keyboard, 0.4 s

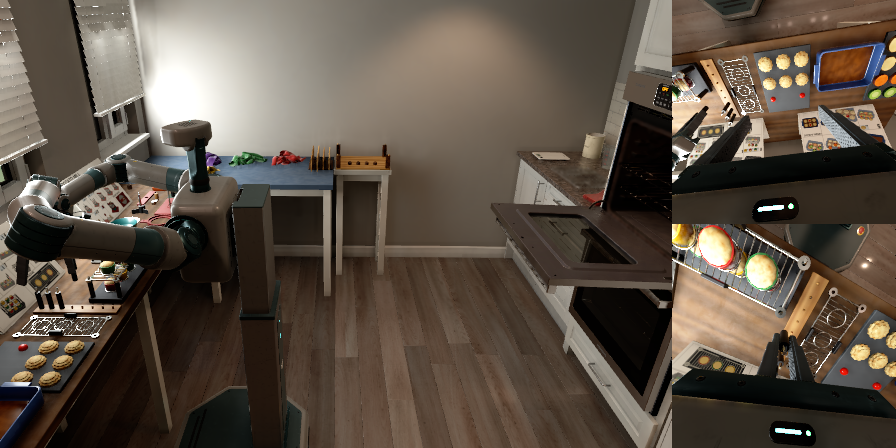R -964 893 1532, 0 100 0, 30 0 -95, 17. L -862 701 1203, -33 94 0, 1 1 -100, 126. Base. Camera 1057, 0 42 91, 100 -1 0

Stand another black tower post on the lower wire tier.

R> d35 r34 w74 x17
